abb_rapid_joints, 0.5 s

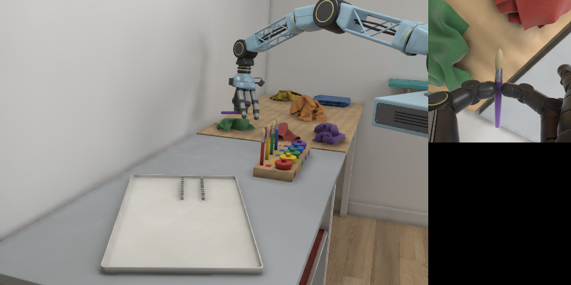R joints 7 72 13 44 -8 68 -159, 965 -22 97, -6 9 -99, -93 35 9, 5, tips 0 -17 158, 30 100 174, 0 12 160, -30 111 168. Torso joints 553. Base. Camera -544 1424 510, 73 -63 -25, -64 -76 4
MoveAbsJ [7.5,72.0,12.9,43.7,-7.9,68.5,-158.9], vmax, fine, tool0;
g_MoveTo 5.4;
Set_thumb [0.0,-17.0,157.5];
Set_index [30.3,100.0,173.6];
Set_middle [0.0,11.7,159.9];
Set_ring [-30.3,110.9,168.3];
Set_torso [553.1];
Set_base [0.0,0.0,0.0];

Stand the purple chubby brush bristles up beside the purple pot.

MoveAbsJ [12.4,69.6,16.1,49.0,2.0,71.9,-145.0], vmax, fine, tool0;
g_MoveTo 0.0;
Set_thumb [0.0,-14.3,156.1];
Set_index [30.3,99.7,173.8];
Set_middle [0.0,6.9,157.6];
Set_ring [-30.3,111.7,167.2];
